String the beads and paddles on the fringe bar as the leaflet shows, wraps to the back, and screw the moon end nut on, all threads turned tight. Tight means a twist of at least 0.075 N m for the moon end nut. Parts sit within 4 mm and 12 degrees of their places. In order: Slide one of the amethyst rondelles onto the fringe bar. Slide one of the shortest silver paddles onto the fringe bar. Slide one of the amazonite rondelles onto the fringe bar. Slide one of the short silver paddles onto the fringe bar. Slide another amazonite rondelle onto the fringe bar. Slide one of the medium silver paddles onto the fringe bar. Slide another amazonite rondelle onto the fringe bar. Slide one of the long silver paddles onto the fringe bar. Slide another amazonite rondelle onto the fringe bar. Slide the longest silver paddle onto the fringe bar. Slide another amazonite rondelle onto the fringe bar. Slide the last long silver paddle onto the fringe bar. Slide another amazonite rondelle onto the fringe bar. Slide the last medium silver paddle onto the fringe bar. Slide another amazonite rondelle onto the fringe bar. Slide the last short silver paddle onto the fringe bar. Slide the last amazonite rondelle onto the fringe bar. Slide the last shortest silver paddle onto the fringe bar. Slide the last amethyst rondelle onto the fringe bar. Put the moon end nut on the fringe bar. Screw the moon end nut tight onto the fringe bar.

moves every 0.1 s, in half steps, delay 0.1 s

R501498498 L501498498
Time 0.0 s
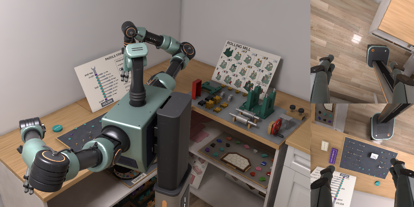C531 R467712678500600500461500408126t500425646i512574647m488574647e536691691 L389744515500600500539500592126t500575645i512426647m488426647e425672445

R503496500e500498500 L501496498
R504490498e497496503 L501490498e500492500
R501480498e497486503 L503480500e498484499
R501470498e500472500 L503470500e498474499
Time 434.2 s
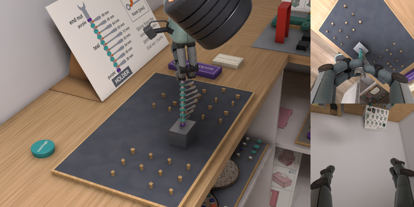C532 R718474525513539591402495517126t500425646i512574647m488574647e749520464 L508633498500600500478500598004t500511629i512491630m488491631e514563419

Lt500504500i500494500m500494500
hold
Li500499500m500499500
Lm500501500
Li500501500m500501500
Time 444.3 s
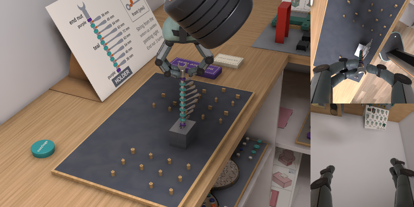C532 R718474525513539591402495517126t500425646i512574647m488574647e749520464 L509633497500600500600500500014t500516629i512485630m488485630e514563419

L500498503500386500500
L500498503500388500500
L500500503500388500500
L497498502500396500500
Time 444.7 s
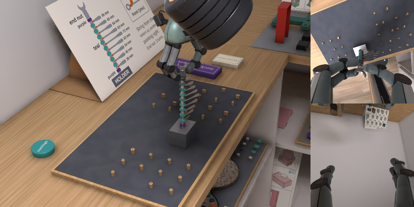C532 R718474525513539591402495517126t500425646i512574647m488574647e749520464 L509633497500600500568500573014t500516629i512485630m488485630e514563419

L493486500500432500500
L492474499
L493474497
L494482499500500500500
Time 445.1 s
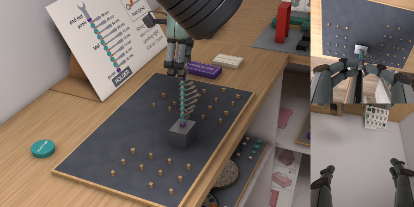C532 R718474525513539591402495517126t500425646i512574647m488574647e749520464 L508630497500600500534500594014t500516629i512485630m488485630e511559419

hold
hold
hold
Lt500495500i500505500m500505500
hold
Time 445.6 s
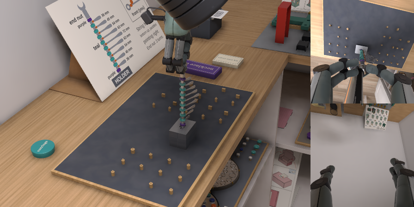C532 R718474525513539591402495517126t500425646i512574647m488574647e749520464 L507629497500600500534500594014t500516629i512485630m488485630e508556419

Li500505500m500505500
Lt500497500i500505500m500505500
Lt500497500i500505500m500505500
Lt500497500i500505500m500505500
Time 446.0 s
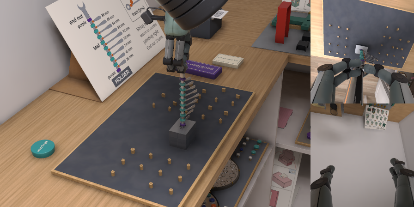C532 R718474525513539591402495517126t500425646i512574647m488574647e749520464 L507629497500600500534500594003t500511629i512491631m488491630e508556419

Lt500496500i500504500m500504500
Lt500496500
L500498500500516500500t500500499i500501499m500501499
L501500502500546500500t500499498i500501499m500502498
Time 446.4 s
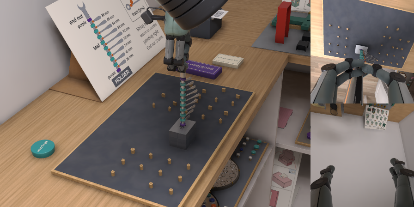C532 R718474525513539591402495517126t500425646i512574647m488574647e749520464 L507629497500600500534500594000t500508630i512495631m488494631e508556419

L501500504500568500500
L501498504500574500500t500498499i500502500m500503499
L502498503500574500500
L504498502500578500500
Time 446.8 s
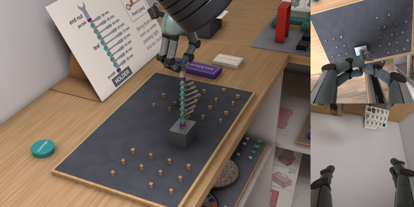C532 R718474525513539591402495517126t500425646i512574647m488574647e749520464 L507629498500600500573500568000t500508629i512497630m488495630e508557420

L504498502500578500500i500501499
L502498503500576500500
L502500503500576500500
L504500502500576500500
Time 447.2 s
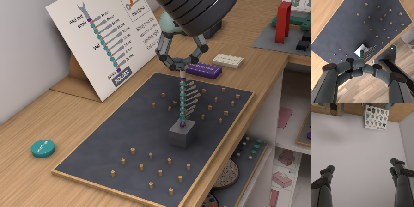C532 R718474525513539591402495517126t500425646i512574647m488574647e749520464 L508629498500600500597500525000t500508629i512497630m488495631e509558420

L506498501500576500500
L506498501500576500500
L504500499500578500500
L504500499500576500500
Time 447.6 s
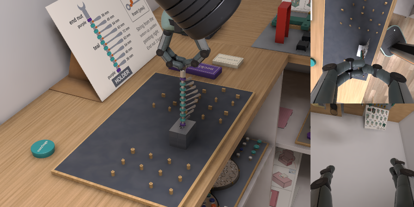C532 R718474525513539591402495517126t500425646i512574647m488574647e749520464 L509629498500600500593500464000t500508629i512497630m488495631e510560420

L504498499500576500500
L504498499500574500500
L502500499500576500500
L502500499500576500500
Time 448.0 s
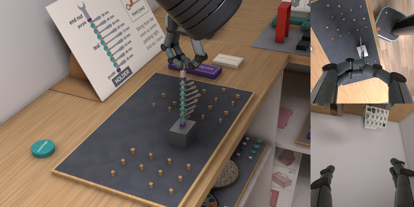C532 R718474525513539591402495517126t500425646i512574647m488574647e749520464 L509629498500600500567500426000t500508629i512497630m488495631e511560420

L503498498500576500500
L502498496500576500500
L502498496500568500500
L502498499500554500500
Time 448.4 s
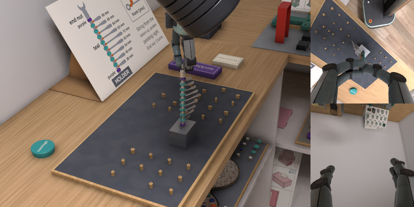C532 R718474525513539591402495517126t500425646i512574647m488574647e749520464 L510629497499600500512500401000t500508629i512497630m488495631e510558419

L502498499500544500500
L502498499500540500500
L502498499500538500500
L500498500499540498500
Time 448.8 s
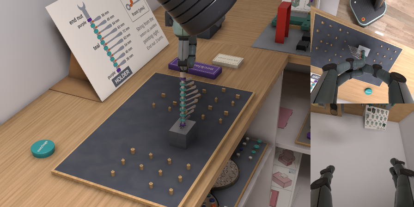C532 R718474525513539591402495517126t500425646i512574647m488574647e749520464 L510629497500600500480500402000t500508629i512497630m488495631e509557418

L500498500500530500500
L500498500500516500500
hold
hold
